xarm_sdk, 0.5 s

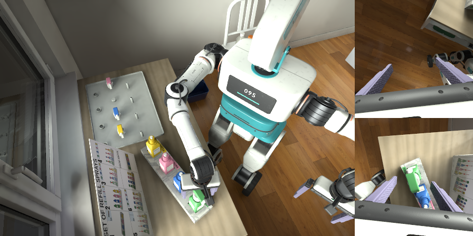R 524 49 220, 0 0 -100, 72 -69 0, 100. L 300 410 253, 0 0 -100, 0 -100 0, 128. Base. Camera 779 185 1168, -42 -37 -83, -64 76 -2
right.set_servo_cartesian([523.6, 49.5, 220.5, -179.9, 0.1, 46.1])
right.set_gripper_position(664)
left.set_servo_cartesian([299.7, 410.2, 253.3, 180.0, 0.0, 0.0])
left.set_gripper_position(850)
base.move(0.0, 0.0, 0.0)

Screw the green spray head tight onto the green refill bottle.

right.set_servo_cartesian([523.8, 49.2, 220.6, -179.9, 0.1, 46.1])
right.set_gripper_position(133)
